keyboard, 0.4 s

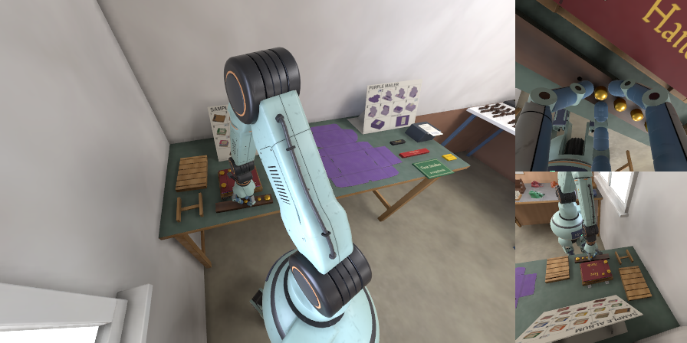R -56 700 419, 1 100 0, 95 0 30, 22, tips 0 -19 146, 16 9 147, -17 10 147. Base. Head -43 50. Camera 731, 0 76 65, 100 0 0

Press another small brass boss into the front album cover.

> x12 thumb 0 6 0 index -6 -4 0 middle 5 -3 0
